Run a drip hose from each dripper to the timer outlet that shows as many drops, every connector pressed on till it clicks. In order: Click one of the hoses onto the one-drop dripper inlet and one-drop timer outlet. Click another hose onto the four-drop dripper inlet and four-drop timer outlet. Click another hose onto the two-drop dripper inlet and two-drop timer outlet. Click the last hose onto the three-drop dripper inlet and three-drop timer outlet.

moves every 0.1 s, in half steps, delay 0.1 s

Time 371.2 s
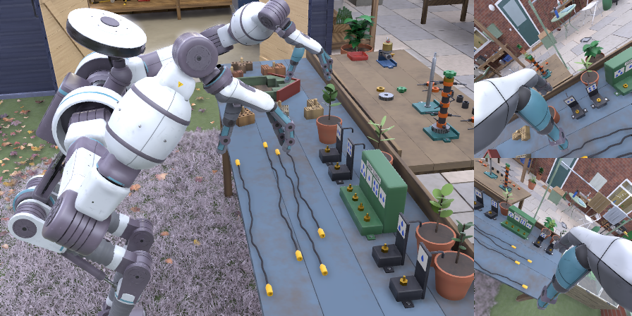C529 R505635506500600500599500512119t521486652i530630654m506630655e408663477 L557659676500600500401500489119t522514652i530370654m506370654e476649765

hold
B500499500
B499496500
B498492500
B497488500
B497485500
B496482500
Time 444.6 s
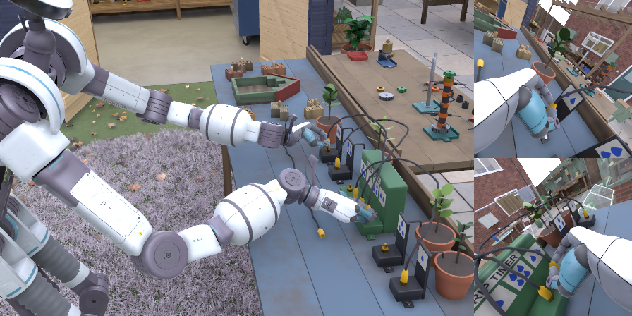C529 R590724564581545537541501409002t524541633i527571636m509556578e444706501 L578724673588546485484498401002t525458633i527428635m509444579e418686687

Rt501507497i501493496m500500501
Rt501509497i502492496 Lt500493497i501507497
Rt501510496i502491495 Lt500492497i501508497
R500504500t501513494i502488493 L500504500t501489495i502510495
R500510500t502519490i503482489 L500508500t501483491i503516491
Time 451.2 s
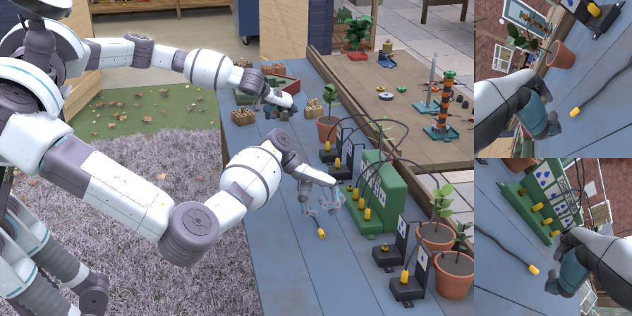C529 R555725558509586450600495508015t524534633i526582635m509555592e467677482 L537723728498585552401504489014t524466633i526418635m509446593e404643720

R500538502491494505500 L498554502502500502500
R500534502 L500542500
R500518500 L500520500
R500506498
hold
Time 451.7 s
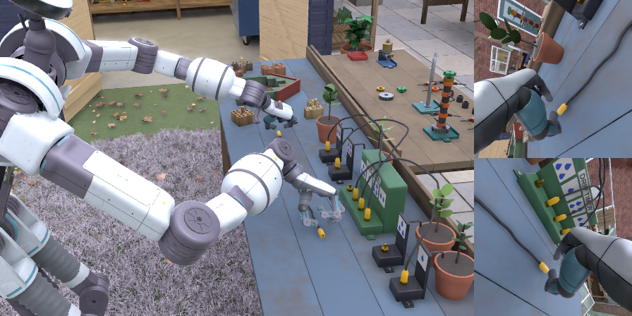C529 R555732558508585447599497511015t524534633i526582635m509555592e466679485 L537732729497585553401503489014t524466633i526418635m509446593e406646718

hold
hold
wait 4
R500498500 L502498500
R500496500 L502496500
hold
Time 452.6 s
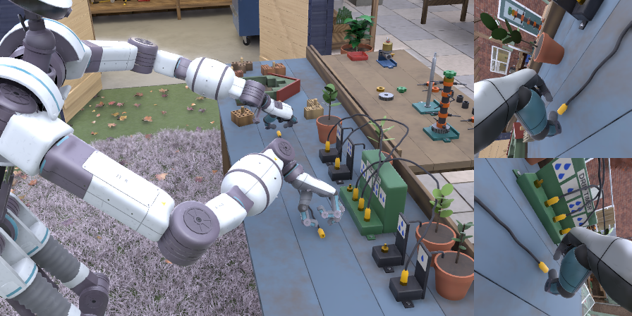C529 R555732558508585447599497511015t524534633i526582635m509555592e466679484 L537732729497585553401503489014t524466633i526418635m509446593e406646718

hold
hold
R498512502 L498514498
R496524504500498498500e498506500 L498528496
R496534504e496508500 L498536496500502500500
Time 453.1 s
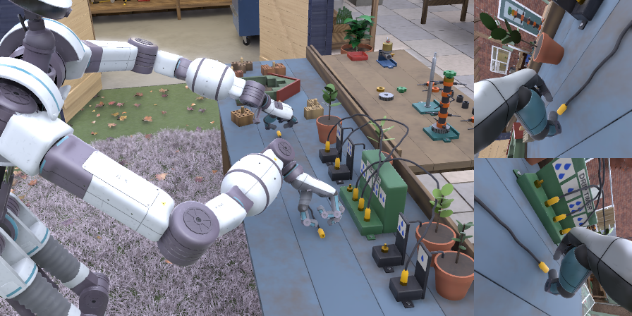C529 R555734558509585447599497511015t524534633i526582635m509555592e466680484 L537734728497585553401503489014t524466633i526418635m509446593e406648718

R498530502 L498532498
R498526502 L498528500
R498522500 L498522500
R500512500 L500512500
hold
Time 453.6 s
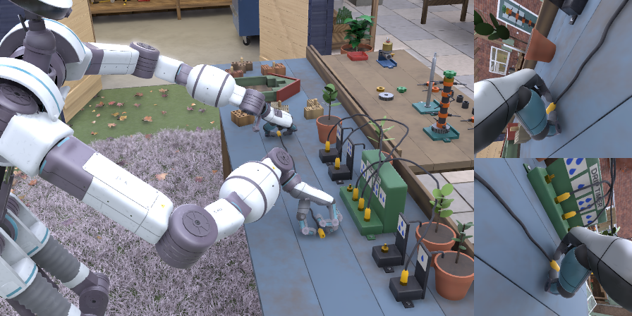C529 R554740559509585447599496511014t524534633i526582635m509555592e465682485 L537740728498585553401504490014t524466633i526418635m509446593e407650716

hold
Ri500498500 L500504500t500499500i500502500
Rt500503500i500495500 L500502500t500496500i500505500
Ri501495500
Rt501504500i501495500 Lt500496500i500505500
Rt500503500i500495500 Li500505500
Ri500495500 Li501505500
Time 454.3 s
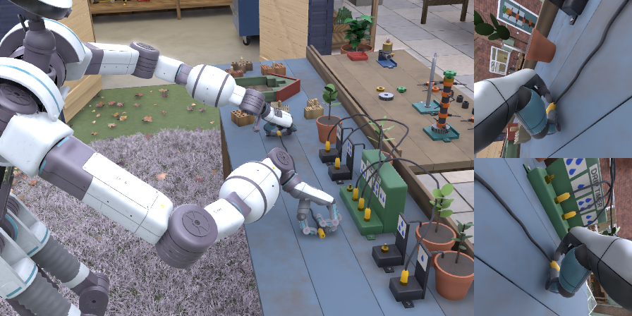C529 R555740559509585448599496511008t524537633i526577635m509555592e465682485 L537740728498585553401504490007t524462633i526423635m509446593e407650716

Rt500502500i501495500 Lt500498500i501505500
Rt500503500i501495500 Lt500497500i500505500
Rt500504500i500498500 Lt500496500i500505500
Rt500502499i500498499 Lt500499499i500502499
Rt501506497i501494497m500500497 L500504500502500500500t501494497i501506497m500500497
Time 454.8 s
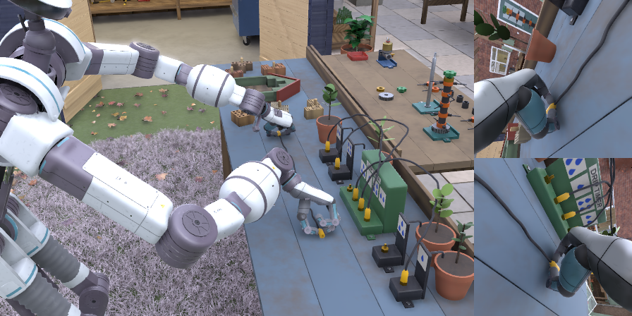C529 R555740559509585448599496511003t524540634i527572636m509555592e465682485 L537740728498585553401504490003t524460634i527428636m509446593e407650716

Rt502510494i502489494m500499496 Lt502489494i502510494m500501496
Rt502511495i503488494 L500504500500500500500t502488494i502511494
Rt502512495i503487494m500500496 Lt502487494i503512494m500500496
Ri502487494m500500496 Li502512494m500500496
Rm500500496 Lm500500496
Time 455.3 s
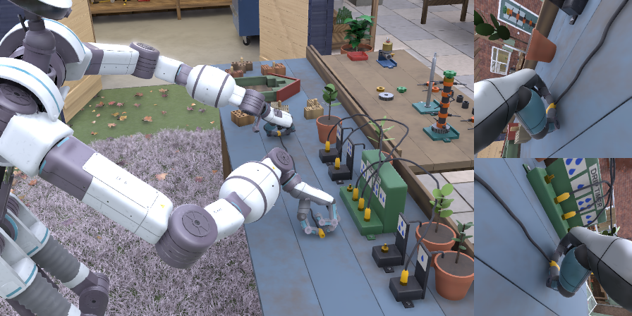C529 R555740559509585448599496511001t524541633i529571635m509554587e465682485 L537740728498585553401504490001t524459633i528428635m509446587e407651716

R500500500t502513495m500500496 L500500498m500500496
R500482496502500500500 L501484490
R501462492504502498500t501511495i502489494m500500496 L502462482498500500500t501489496i502511495m500500496e497480508
R502442486513508491500t501507496i502493496m500500496 L501436472491494493500t501493497i501507497m500500496e491472513
R500434484522514486500t501506497i501494497m500501497 L502420466484488484500i501506497m500499497e480472518
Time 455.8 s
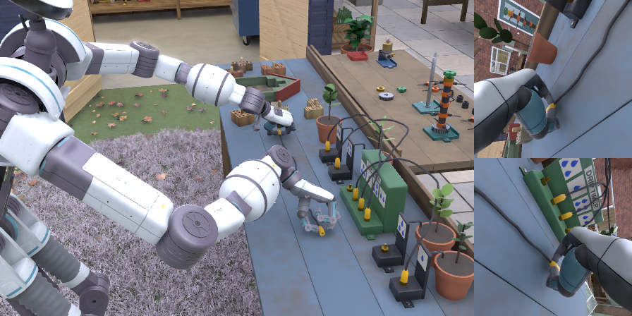C529 R555734558510586450599495510002t524541633i527571635m509554581e465680481 L537735725499586552401505489001t524459633i527429635m509446581e405647718

R498434484526518485500 L501416458478484482500t501494498e478476518
R500434484528518485500t501508497i501492496 L503414456476482479500t501493497i501507496m500498499e478478516
R502434486526518485500t501509496i502491495m500501500 L507414454474482479500t501492497i501508496
R502436482526518487500t501511496i502490495 L507416452474482479500t502490496i502509495
R502438482526516485500t501512495i502489494e491498471 L508420447474484479500t502491497i502508496
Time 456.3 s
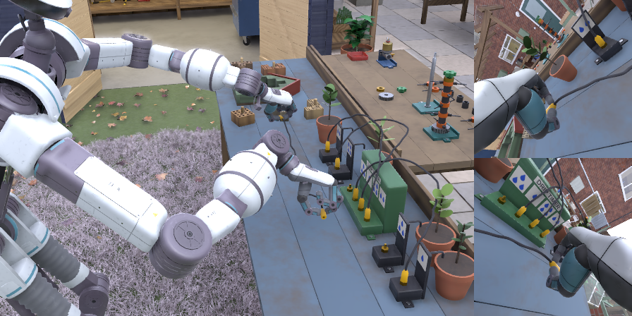C529 R555716555516594470598480491002t524541633i527571635m509556579e461680472 L538712713509594533406519472002t524459633i527429635m509444578e399642722

R502434480526516485500t502511495e491496471 L508422443476484479500t502490496i502509495
R502434480526518485500t501506497i501493497m500500499e490500477 L509424439476482479500t501492497i501508496
R504436478526518485500i501494497e490502479 L511428435476482479500t501493497i501507496
R504440478526516485500t501507497i501493496e488504481 L513436431476482479500t501494497i501506497
R506440479526516485500t501506498i501494497e488504483 L516440429476482479500t501493496i501508496
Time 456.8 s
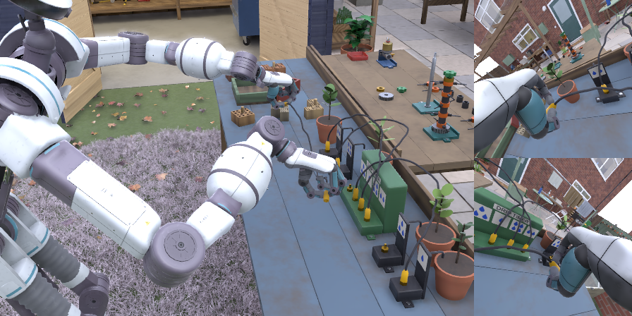C529 R556699550527596491591472469002t524541633i527571636m509556578e458680465 L541692695524596513417528451002t524459633i527429635m509444578e400641722

R507440475526518485500e490502483 L516446425474484479500t501491496i501509495
R509442473526518485500m500500501 L517450419474484479500t502490496i502510495
R511442471526518485500 L519456416476482479500t502488495i502511494e534518480
R514446467526518485500 L521462414476482477500t502487494i503512493e541522474
R516450464526516485500 L524470412476484477500e543530470
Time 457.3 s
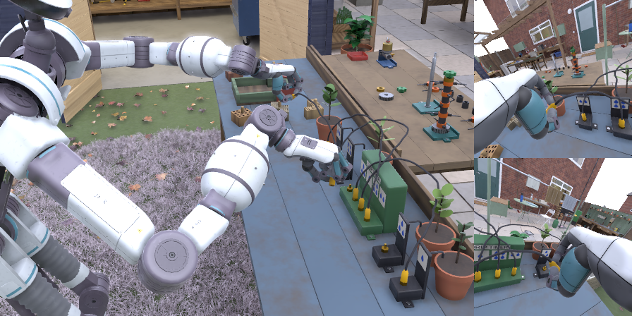C529 R559684544539592508581470450003t524541633i527571635m509556578e456681462 L546678676540591498431529434002t524459633i527429635m509444578e406644719

R518456460526516485500 L524478410476484479500i502512493e548536463
R523460454526518483500 L524482408476482479500e551540455
R529470451526518483500 L524488406476482479500e552544449
R532492447526518485500t501506497 L526500406476482479500e554550444
R534508447526516485500t501508497i501492496 L528504406476482477500e553554439
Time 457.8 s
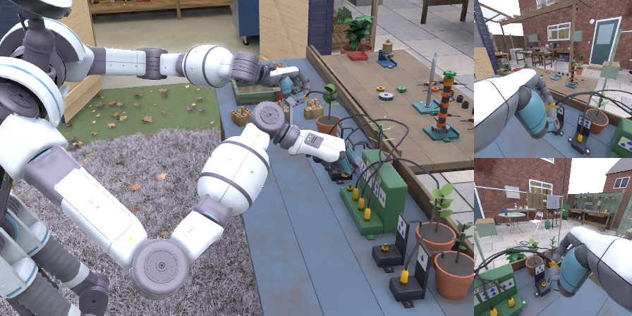C529 R566671532556580523565475429003t524541633i527571635m509556579e451684457 L554671648561578485451523416002t524458633i527429635m509444578e421656705

R531530455526516483500t502509496i502491495 L528512406476484477500e549558433
R528544463526518483500t501508497i501492496 L528520406476484477500e546560427
R521558474526518483500t502509496i502491495 L528534410476482479500e541562420
R516564482526518483500t501510496i502490495 L527548416476482479500e533566417
R511568487526518483500t501512495i502489494 L526564428476482477500e521568422
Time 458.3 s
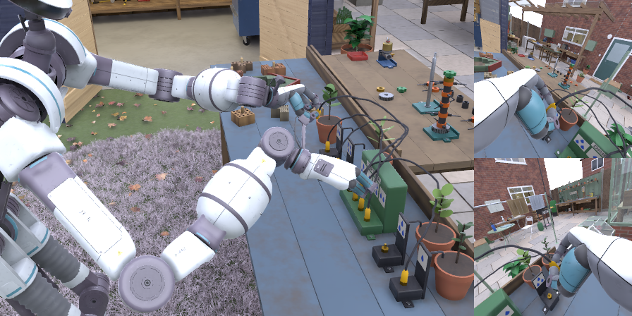C529 R574681522570564531550486415002t524541633i527571635m509556579e441695458 L562676623578560481469510406002t524458633i527429635m509444578e433672685

R509572491524518484500t502510496i502490495 L523582440478484478500e510568427
R508572497522516484500t502512495i502489494 L521590456486488484500e500556440
R508576497520514486500t502513494i502488493 L517598470e497544455
R508586499513508493500t501512495i502489494 L514604485e491536469
R508594501t501511495i502490494 L511606495e486532476
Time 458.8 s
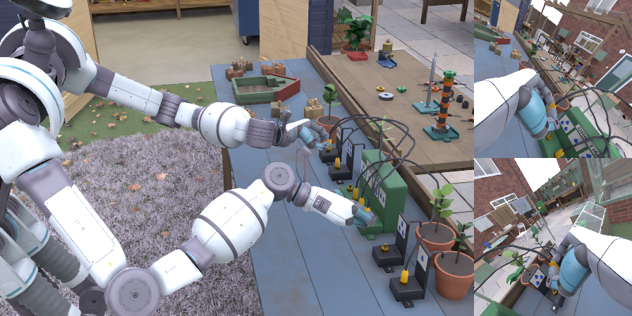C529 R578701520582548532536500407002t524541633i527571635m509556579e432706466 L568699610586547482479500402002t524458633i527429635m509444578e434687670

R508584501t502512495i502489494 L510590499e488526481
R504576500t502510495i502490494 L506580499e488524481
R504556500t502509496i502491495 L504560500e484530478
R502536500t501508497i501493496m500500499 L502542500e480534476
R500520500t501506498i501494497 L500522500t502490496i502511494e486524484
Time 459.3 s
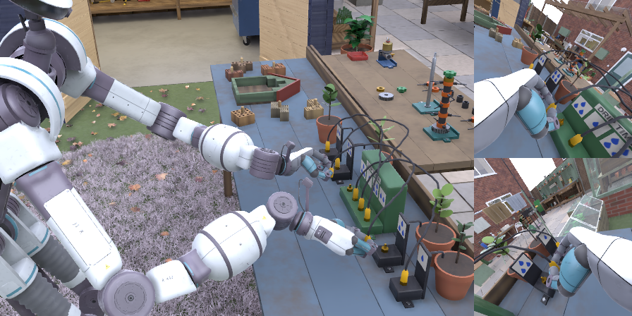C529 R579719520582547532536500407002t524541633i527571635m509556579e429709468 L571719609587547482479500402002t524458633i527429635m509444578e431693665

Lt502494497i502507496
L500498502t501495498i501506497
hold
hold
hold
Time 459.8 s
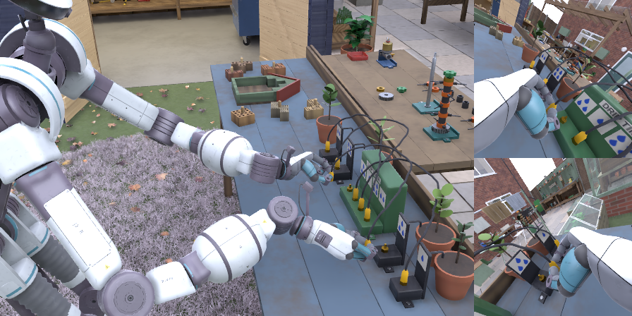C529 R579722520582547532536500407003t524541633i527571635m509556578e429710469 L571722610586547482479500402002t524459633i527429635m509444578e429696663

R500500500
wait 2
R513500507500500498500 L515498496498500498500
R527500515502500498500 L529498491496500496500
R536500520502500498500 L538498486496500496500
R542500521502500498500e531488529 L542498484496500496500
R542500523e533486532 L542496484496500496500t501494498e520502460
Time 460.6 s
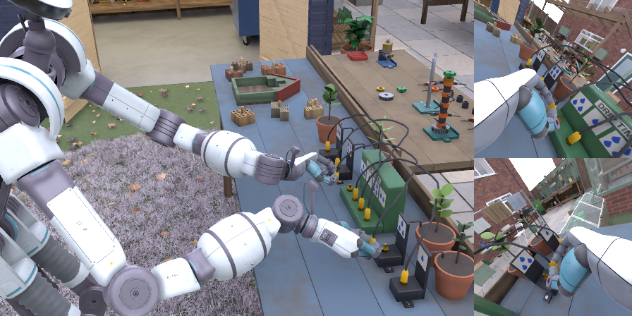C529 R586722524583546532536501407003t524541633i527571635m509556578e434708475 L577721607588544481479499402002t524459633i527429635m509444578e433695657

R538498520t501506497m500500501e531488531 L540498486e513510453
R529504515t501508497i501492496e523492525 L529506489498500498500t501493497i501508496
R521504508t501507497i501493496e516494518 L521506494t502491496i502509495
R510504505t501506498i501494497e507498509 L508504497t501492497i501508496
Re502500502 Lt501495498i501506497
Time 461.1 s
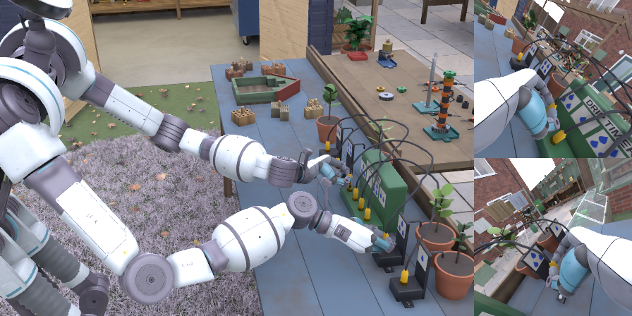C529 R594723528583546533536501407002t524541633i527571635m509556579e440706481 L586722604589542480479498402002t524459633i527429635m509444578e436696650

L498500500
hold
hold
hold
hold
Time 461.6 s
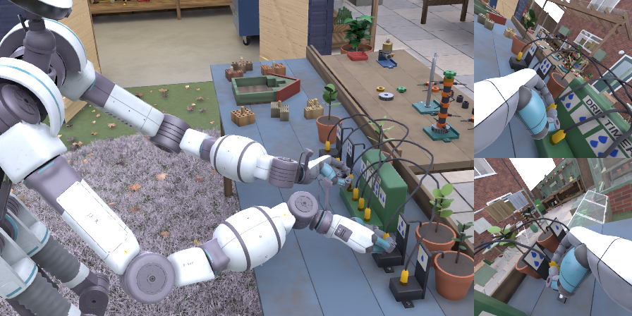C529 R594722528583545533536501407003t524541633i527571635m509556579e440706481 L585722604589542480479498402002t524459633i527429635m509444578e436696650

hold
R500502502 L500502500
R500504502 L502504498502500502500
R502508500 L502508498
R502508500 L500508500
R500508500 L498510500
R498508500 L500508500
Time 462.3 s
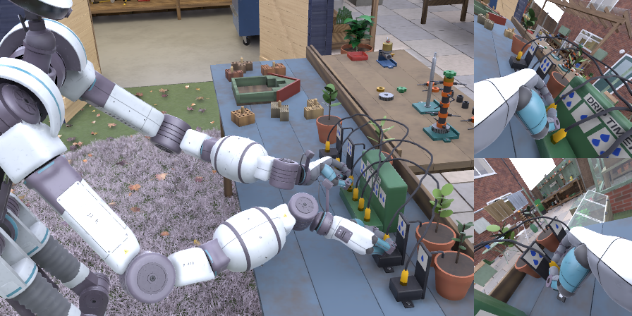C529 R594724528583545533536501407002t524541633i527571635m509556579e439707481 L586723604588543480479498402002t524459633i527429635m509444578e436696649

hold
Rt501506497 Lt501494498
Rt501508497i502492496 Lt501493497i502508496
Rt501509496i502491495 Lt501491496i502509495
Rt501510495i502490494 Lt501490496i502510495
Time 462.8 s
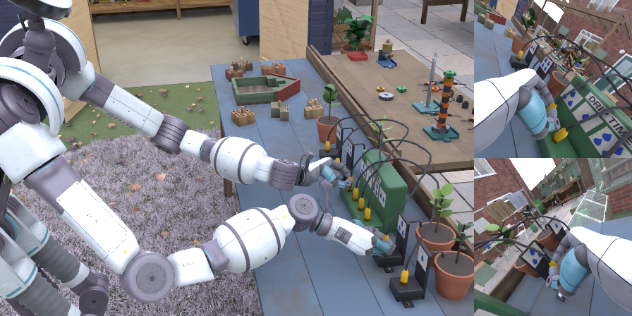C529 R594724528583545533536501407002t525541633i527571635m509556579e439707481 L586724604588543480479498402002t525459633i528429635m509444578e436697649

Rt501512495i502489494 Lt501489495i502511494
Rt501513494i502488493 Lt501488495i502512493
R500508500t502518491i503483490 L500506500t502482492i503517490
R502514498t502519490i503481488 L500512500t502481491i503518489
R500520500t503521489i504480488 L500520500t502479490i504519488
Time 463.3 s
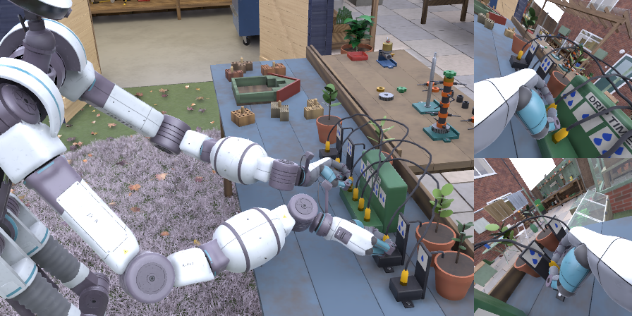C529 R594725528583545533536501407002t525541633i527571635m509556579e439707482 L586724604588542480479498402002t525459633i527429635m509444578e436697648

R500526500 L500524498
R500528500 L500528498
R500534500 L502532500
R502536500t501521489e498504502 L502532500i504520488
R502530500t499520490e498502500 L502530500t501480489
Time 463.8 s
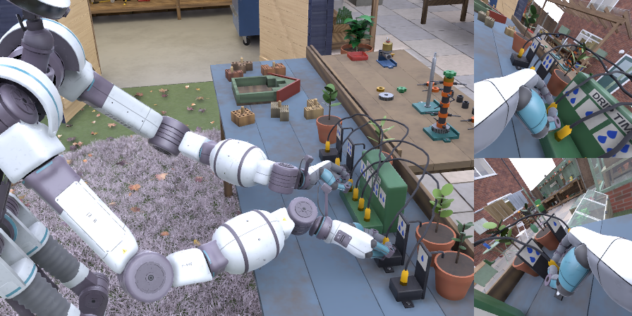C529 R594728528583545533536501407002t528542633i527571636m509556579e439707482 L586727604589542480479498402002t526458633i527429635m509444578e436697647

R502530500e498504502 L502532500e491514487
Re496506502
L502530500
hold
R502530500i504481489 Lt499481490i503519489
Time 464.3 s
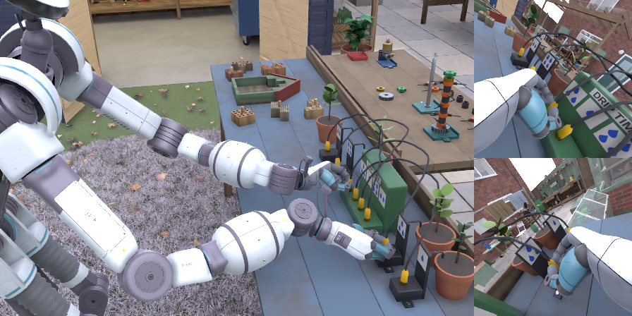C529 R594728528583544533536501407002t528542633i527571636m509556579e439707482 L585727604589542480479498402001t528458633i528429635m509444578e435699646

R502524500t500510496i502490495 L502522500t499491496i501510495
R500512500t500499500i500499500 L500510500t499500500i500501500
R500506500i500501500 L500504500t500501500i501500500
R502500500t499499500 L502498500i501499500
R502494500502500498500t500499500i500501500 Lt500501500i500499500
Rt500498500i500502500 Lt500502500i499498500
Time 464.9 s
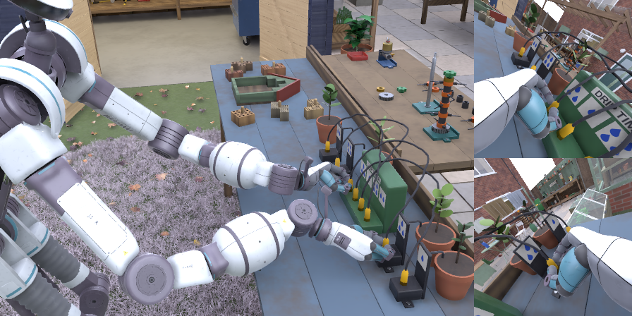C529 R594728528583545533536501407004t528540633i527572636m509556579e438708482 L585728604588543480479498402004t528460633i528427636m509444578e435699647

R500500500t500495500i499506500m500500501 Lt500506500i499494499m500500501
Rt498490501i498512499m500499506 L500502500t498510501i498489499m500501507
Rt497493500i499508499m500500507 Lt497506500i498492499m500502509
Rt497498500m500500507 Lt498501500i499497500m500502509
Rt498503499m500500507 L498504500t499498500m500500507
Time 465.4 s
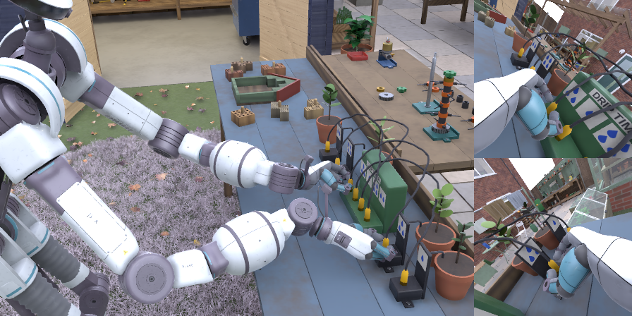C529 R594728528583545533536502407018t526531634i526583635m509555585e439708482 L586727604588543480479498402016t525468633i526417635m509446586e435699647

R498506500m500499506 L498508500t499498500m500500505
R498508500m500499505 Lt499499500
hold
Lm500500501
hold
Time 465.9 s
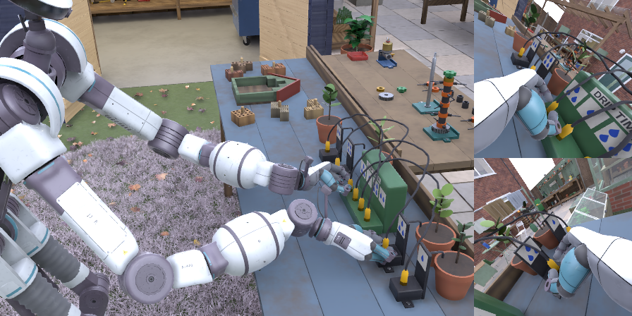C529 R594728528583545533536502407014t524534633i526583635m509554593e438708482 L585728604588543480479498402013t524466633i526418635m509446593e435699646

R496502498 L496502502
R483498492 L479498504
R463494486e475508469 L461494508e475510529
R442490480e461512454 L440490512e461514544
R428484474e447516446 L426484514e452516551
R419484467e438518441 L412484517e442520556
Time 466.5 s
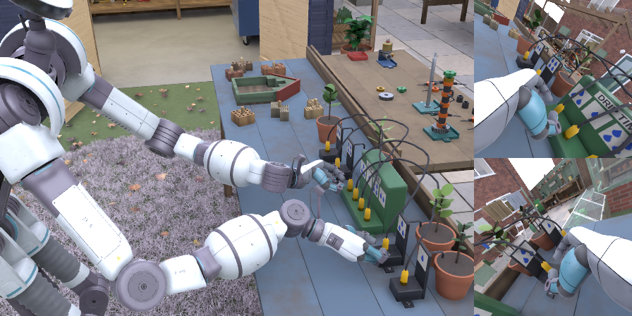C529 R584726524583545533536502407014t524534633i526583635m509554593e430711473 L575726606588543480479498402013t524466633i526418635m509446593e426702655

R413480466e434514437 L408480516e437516558
R409480466e432510436 L406480514e438512556
R411478466e434506441 L408478514e440510552
R423480472e441502447 L418480513e447506545
R434484477e452498457 L430484511e456504535
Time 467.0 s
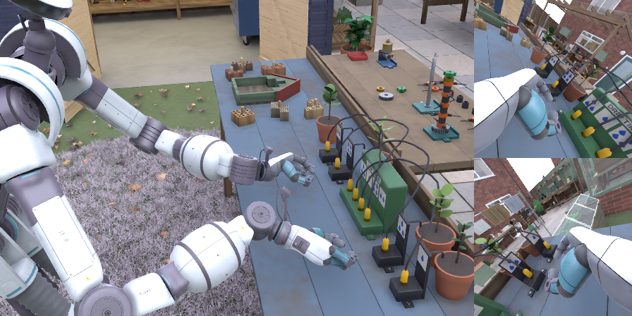C529 R561721515583545533536502407014t524534633i526583635m509554593e412713457 L550720611588543480479498402013t524466633i526418635m509446593e410705670

R452488481e463496468 L449488507e467502525
R467494486e474498477 L465494504e478502518
R485498492e487498489 L483498504
Re496500498
R500500500
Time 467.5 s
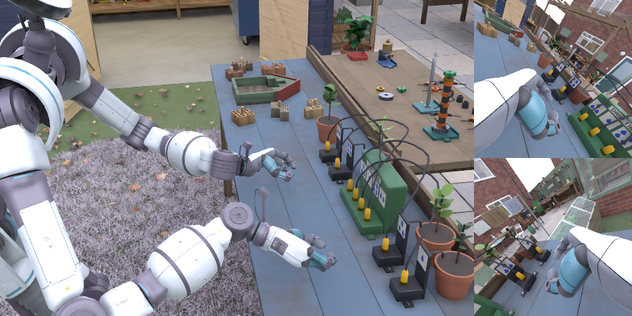C529 R551718511583545533536502407014t524534633i526583635m509554593e406712451 L540717612588543480479498402013t524466633i526418635m509446593e405705674

L500502498
hold
hold
R500498500 L500498500
R502498500
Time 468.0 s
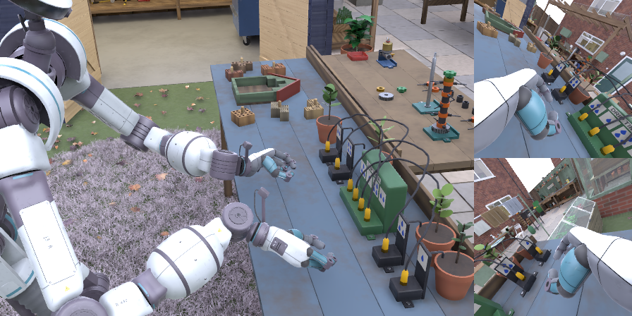C529 R551718511583545533536502407014t524534633i526583635m509554593e406712451 L540717612588543480479498402013t524466633i526418635m509446593e405706674

R502498500
L500500500
hold
hold
hold
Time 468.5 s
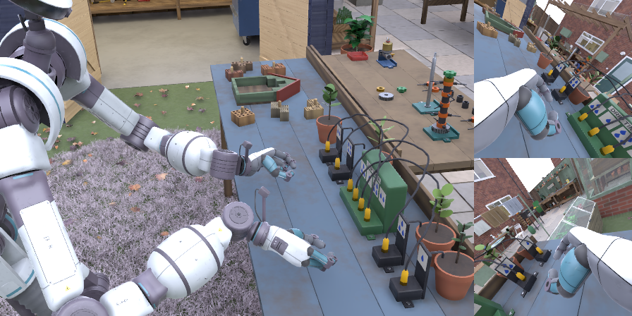C529 R551718512583545533536502407014t524534633i526583635m509554593e406712451 L540717612588543480479498402013t524466633i526418635m509446593e405706674

hold
hold
hold
hold
hold
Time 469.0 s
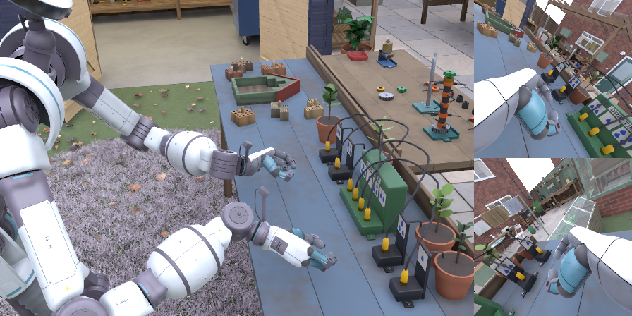C529 R551718512583545533536502407014t524534633i526583635m509554593e406712451 L540717612588543480479498402013t524466633i526418635m509446593e405706674

done
